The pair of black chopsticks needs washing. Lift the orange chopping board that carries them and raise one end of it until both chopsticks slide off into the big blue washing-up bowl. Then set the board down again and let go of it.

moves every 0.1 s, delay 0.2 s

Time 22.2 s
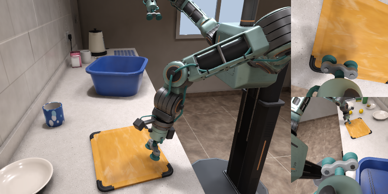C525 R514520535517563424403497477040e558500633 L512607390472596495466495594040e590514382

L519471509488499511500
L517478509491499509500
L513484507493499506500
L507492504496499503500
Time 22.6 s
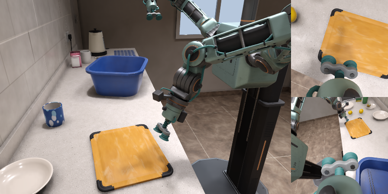C525 R514520535517563424403497477040e558500633 L519594394456587478464506593040e601508381

hold
hold
hold
hold
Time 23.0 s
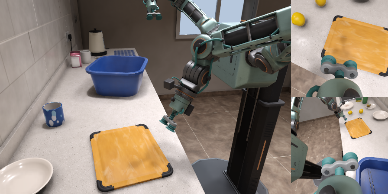C525 R514520535517563424403497477040e558500633 L522591396453584473463509592040e602507381

hold
hold
hold
hold
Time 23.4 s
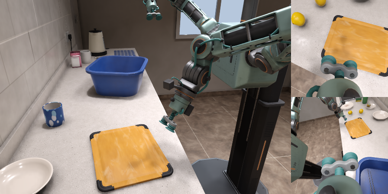C525 R514520535517563424403497477040e558500633 L522591396453584473463509592040e602507381

hold
hold
hold
hold
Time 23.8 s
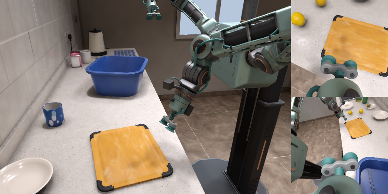C525 R514520535517563424403497477040e558500633 L522591396453584473463509592040e602507381

done
